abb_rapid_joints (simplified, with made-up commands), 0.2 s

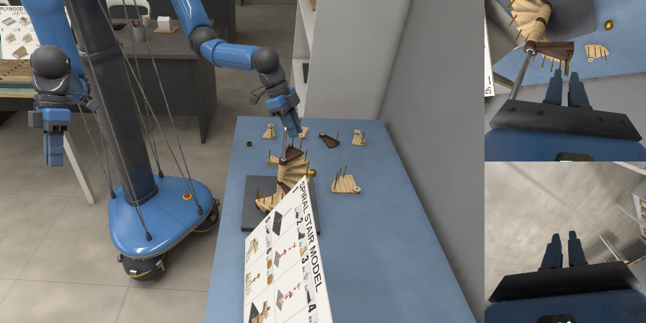R joints 26 -2 133 -17 -105 60, 396 -441 1059, 25 -43 -87, 96 -1 28, 16. L joints -12 31 71 -8 -73 15, 720 111 984, 50 2 -86, -5 100 0, 16. Torso joints 770. Base. Camera 1129 -614 1544, -50 59 -64, 77 64 -2
T_ROB_R: MoveAbsJ [26.4,-1.7,132.9,-16.5,-104.8,60.0], v10, fine, tool0;
T_ROB_R: g_MoveTo 15.9;
T_ROB_L: MoveAbsJ [-11.7,31.4,71.2,-7.5,-73.1,15.1], v10, fine, tool0;
T_ROB_L: g_MoveTo 15.9;
Set_torso [770.5];
Set_base [0.0,0.0,0.0];

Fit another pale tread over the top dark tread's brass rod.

T_ROB_L: MoveAbsJ [-12.0,32.3,74.9,-9.4,-80.5,19.3], v150, fine, tool0;
Set_base [-0.2,0.0,0.0];
